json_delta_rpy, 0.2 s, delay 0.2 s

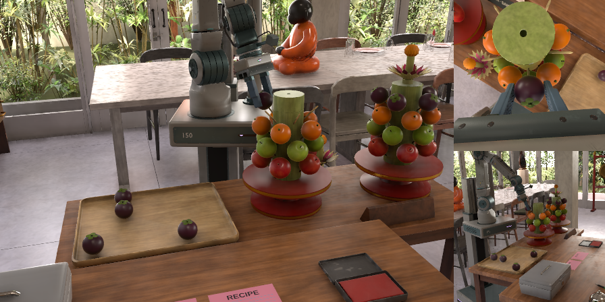R 358 183 285, 20 28 -94, 82 -58 0, 47. Base. Camera 1507 182 590, -93 -8 -37, -8 100 -2

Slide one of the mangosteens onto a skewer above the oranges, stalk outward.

{"arm": {"position": {"x": -1.3, "y": -2.5, "z": 3.3}, "grip": 0.39}, "base": {"forward": -0.1, "left": 0.0, "turn_left": 0.0}}
